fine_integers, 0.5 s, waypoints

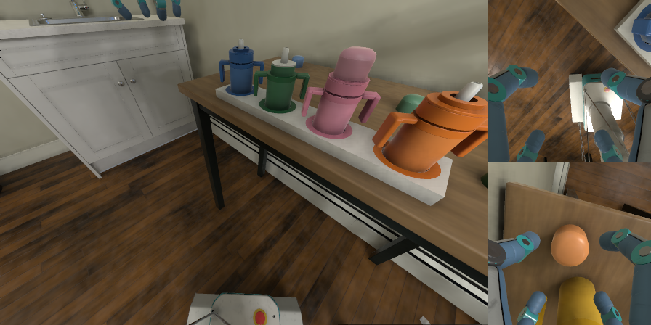R 441 -688 881, 1 1 -100, -26 97 1, 74, tips 0 -44 123, 44 0 123, 0 44 123, -44 0 123. L 574 190 986, 0 0 -100, 65 -76 0, 77, tips 0 46 122, 45 0 123, 0 -45 123, -45 0 123. Base. Camera 159 2 1001, 71 2 -71, 3 -100 0
44083,-68837,88113,-4103,31044,134,7441,0,-4399,12333,4387,0,12297,0,4382,12291,-4400,0,12309,57354,18952,98561,-29441,-10953,25,7742,0,4552,12241,4532,0,12273,0,-4530,12275,-4534,0,12284,0,0,0

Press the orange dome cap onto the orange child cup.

44067,-68745,86764,-4105,31054,137,7465,0,-4417,12333,4422,0,12299,0,4417,12293,-4434,0,12311,57326,18986,98592,-29442,-10954,26,7772,0,4569,12241,4566,0,12275,0,-4588,12275,-4588,0,12284,1,0,0
